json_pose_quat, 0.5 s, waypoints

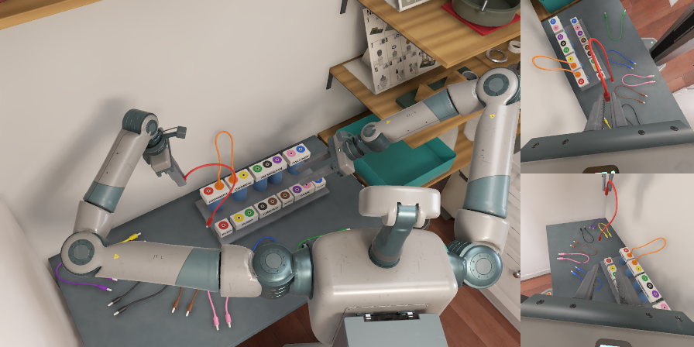R 475 111 364, 1 76 -65, 100 -1 1, 40. L 435 478 411, 6 -30 -95, -98 -18 -1, 13. Base. Camera -462 338 1559, 62 -6 -78, -6 -100 3
{"right": {"position": [0.475, 0.111, 0.364], "rotation": [0.291, -0.644, -0.642, -0.297], "gripper": 0.040}, "left": {"position": [0.435, 0.478, 0.411], "rotation": [0.095, 0.757, -0.635, 0.120], "gripper": 0.013}, "base": [0.000, 0.000, 0.000]}

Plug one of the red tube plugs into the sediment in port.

{"right": {"position": [0.476, 0.110, 0.364]}, "left": {"position": [0.478, 0.384, 0.455], "rotation": [0.182, 0.775, -0.543, 0.266], "gripper": 0.000}}
